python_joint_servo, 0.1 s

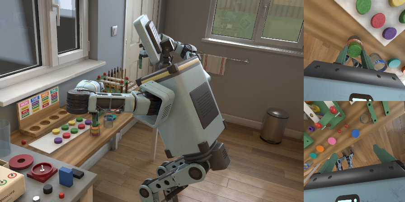R joints 156 62 -105 96 -73 103 -136, 493 -391 275, 0 0 -100, -18 -98 0, 110. L joints 133 57 -106 127 -89 81 -82, 419 244 87, 1 0 -100, 49 -87 0, 40. Torso joints 338. Base. Camera -514 1306 832, 44 -81 -39, -86 -51 9
right.servo_j([2.717, 1.087, -1.834, 1.682, -1.276, 1.802, -2.369])
right.gripper.move(0.110)
left.servo_j([2.325, 0.997, -1.854, 2.209, -1.558, 1.413, -1.430])
left.gripper.move(0.040)
torso.move(0.338)
base.move(0.000, 0.000, 0.000)

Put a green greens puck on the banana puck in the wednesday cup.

left.servo_j([2.320, 0.996, -1.855, 2.209, -1.564, 1.410, -1.430])
left.gripper.move(0.055)
